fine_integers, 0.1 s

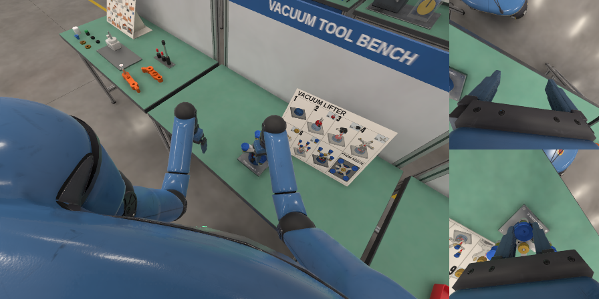R 514 30 134, 0 0 -100, -59 81 0, 36. L 460 336 121, 0 0 -100, 0 100 0, 94. Base. Camera 93 27 851, 47 20 -86, 39 -92 0
51355,3024,13381,-9706,29866,37,3564,46022,33631,12061,-5,-31413,-7,9400,0,0,0

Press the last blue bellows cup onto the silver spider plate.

51373,3029,12649,-9705,29855,54,2574,46034,33639,12045,-5,-31413,-6,9400,-22,-6,-1
